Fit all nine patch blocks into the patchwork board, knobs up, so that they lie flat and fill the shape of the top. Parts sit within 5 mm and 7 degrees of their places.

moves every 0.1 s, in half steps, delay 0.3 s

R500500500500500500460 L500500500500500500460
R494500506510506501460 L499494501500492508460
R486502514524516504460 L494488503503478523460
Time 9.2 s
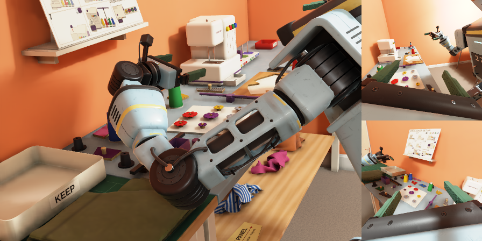C521 R601563631400506493492462592110e689615592 L495574542567507574571524434110e487604439

R476502521538526507460 L486486503505466537460
R469504525551532509463 L473490504507460547460
R466504528558534507500 L463496505508458554469
R467502530561534507500 L459504507510458558500
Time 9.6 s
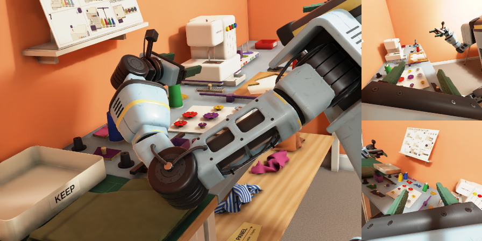C521 R598563634400503505503447585059e688617590 L494572543553515583575537445067e487600434

R469502528561532505500 L460506505510462561500
R467504527562532503500 L460504505510464561500
R467504524564530502500 L460502505510466564500
R467504521565530500500 L460500505510470567500
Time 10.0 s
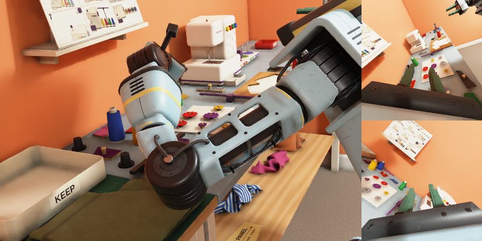C521 R591564640405490529524416549036e683624587 L486572544516524596564571471036e487594424

R466504520565530500500 L460498505510474567500
R466504517562528500500 L462498504510476567500
R466504514565526500500 L462496504509478569500
R466506511566526499500 L462496504508480571500
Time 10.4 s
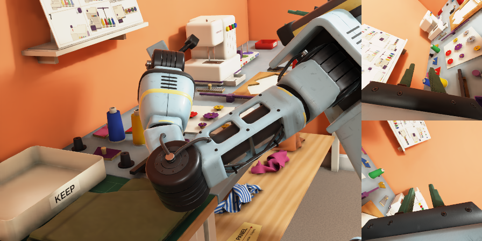C521 R583564645413471541531405498036e676631584 L477572546484517597527596488036e488595422

R469506511566526499500 L462496504505482571500
R469506508565526500500 L465496504505484571500
R469506505566526502500e497464554 L466496505504486572500
R467504501566524502500 L465500504502490571500
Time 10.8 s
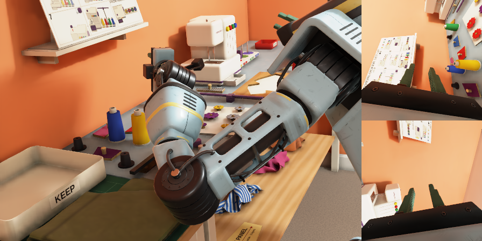C521 R576565647422451538525419447036e680624591 L469571547466497594476597494036e491604424

R467504498566522502500 L466498503502492571500
R467506498566522502500 L467498504501494572500
R467508496566522502500 L469500505498496572500
R469508494566520502500 L469500505497498571500
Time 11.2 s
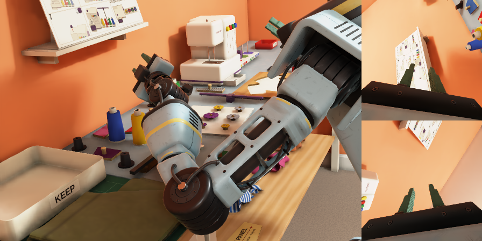C521 R569567648428434523512456411036e676618602 L462571547466476591429570493036e495610427

R469508491566520502500 L470500504495498572500
R468508490568520503500 L472502505495500572500e493504530
R469508489566518505500 L472508505491502571500e490498532
R470510487566516505500 L473512504488504571500e481488532
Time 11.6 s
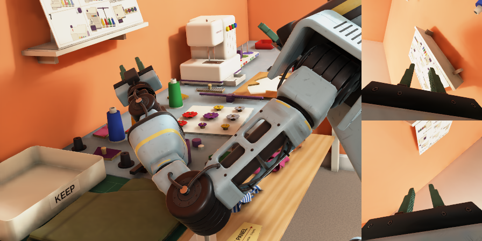C521 R562569646432427498496506400036e667616610 L455571549482463591403522490036e495612431

R472510483569514505500 L476512504488506571500e477478531
R473510481569514505500 L477518506487506569500
R475510480569514505500 L477520506484506569500
R473514479569512505500 L479524504481508569500
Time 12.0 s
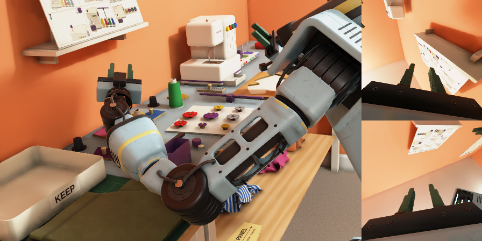C521 R555571643432433470483554418036e656614617 L449573550504466594406468493036e491610438

R476512479569510505500 L480524503480508568500
R478512477569510505500 L482528504477508568500
R478512477569508505500 L483530503476508569500
R478512477569506505500 L483530503474508568500
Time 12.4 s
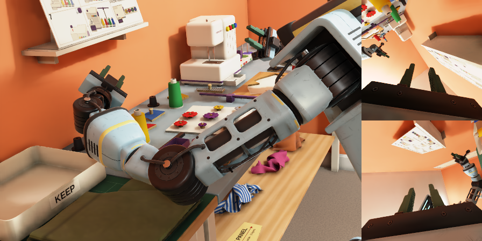C521 R550574639431453445473587458036e648608622 L444578551523486596435425505036e485602445

R480512477571504503500 L484532501471508565500
R482512476571504500500 L484532501469508565500
R482512476571502500500 L484532501467508563500
R483512474571500500500 L486534503466508562500
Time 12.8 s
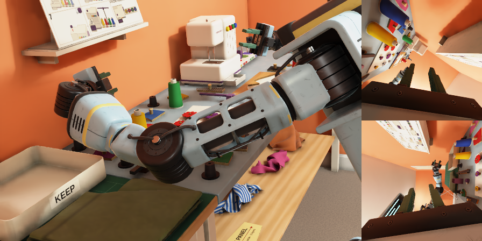C521 R544577633429488431469594516036e645602626 L440586551527523593487405528036e481591449

R483512474572500499500 L487536501463506562500
R485512473571500498500 L489534500463504562500
R487512473569498496500 L489534500461504561500
R487512473569496493500 L489534500457502559500
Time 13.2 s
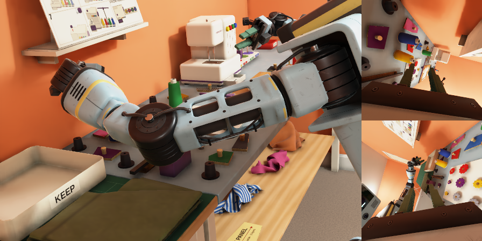C521 R541580628428521434469576557036e644594630 L437593552516554583527417548036e478583450

R487512476569496491500 L490534501456498558500
R489512474569498488500 L492534500454498556500
R489512474565498486500 L492534500457496553500
R487510473558496488500 L492532500462494549500
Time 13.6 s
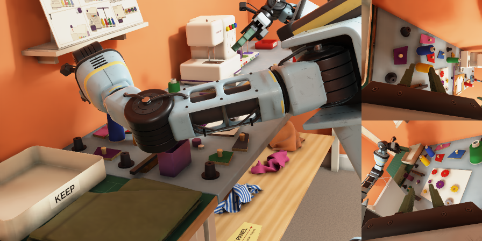C521 R538582623432555453470538588036e643586633 L435600552487578562558456568036e477576452

R485510467541498490500 L493538501472494534500
R483512460 L494544503487498515500
R487510467 L496538501
R496504484 L497520500
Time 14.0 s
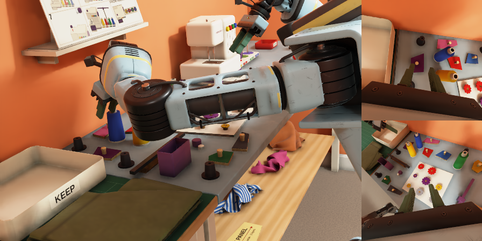C521 R535585617438576480470501595036e637580634 L433608552457582538564498577036e477574458

hold
hold
R500502500 L499500501
hold
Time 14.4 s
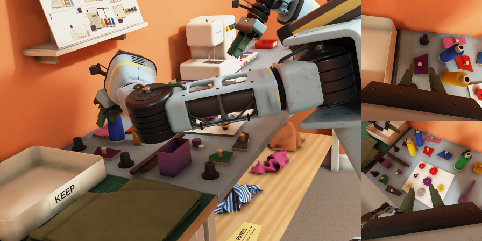C521 R534586612438577481470500596036e634581634 L433613552456582537564500577036e477576458

hold
L500504500
L497522503
L491542506
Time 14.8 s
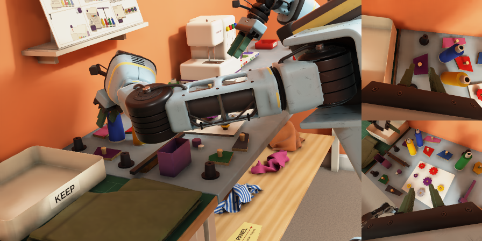C521 R534586612438576481470500596036e635581634 L432613552456582537564500577036e477576458

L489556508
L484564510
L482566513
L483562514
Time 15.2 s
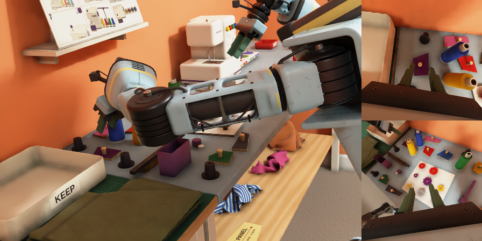C521 R534586612438576481470500596036e635581634 L431621553456582537564500577036e478580460

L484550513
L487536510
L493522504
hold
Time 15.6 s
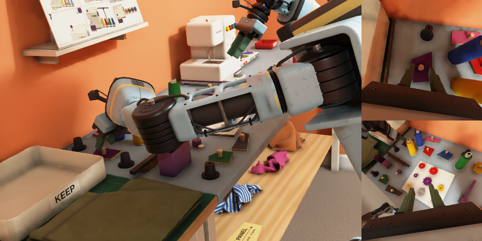C521 R534586612438576481470500596036e635581634 L427634556456582537564500577036e479585464

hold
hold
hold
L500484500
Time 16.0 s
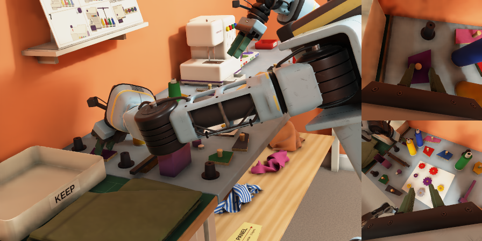C521 R534586612438576481470500596036e635581634 L426637556456582537564500577036e480586466

L500466500500498500500
L501452496500496500500
L503454492499494499500
L496488490499490499500
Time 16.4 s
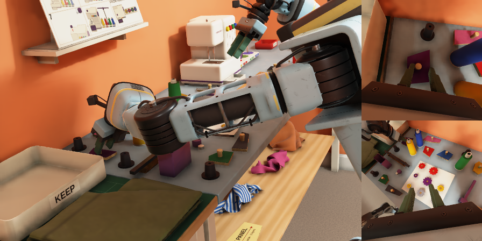C521 R534586612438576481470500596036e635581634 L426633556455582537563500577036e480585465

L489532491500486500500
L486548500
L486540506
R500498500 L491522506
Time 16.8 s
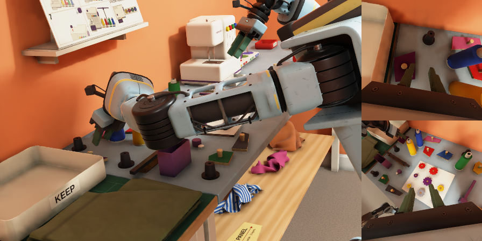C521 R534586612438576481470500596036e635581634 L425631555453582533558500582036e479584465

hold
hold
hold
L500486500
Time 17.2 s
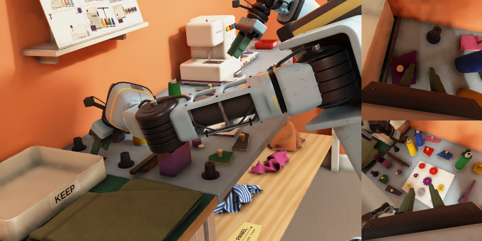C521 R534586612438576481470500596036e634581634 L423637556453582533557500582036e480586468

L500468500500498500500
L500450497499494499500e493470499
L499446493499488496500
L496460482497472491500
L496480473494458489500
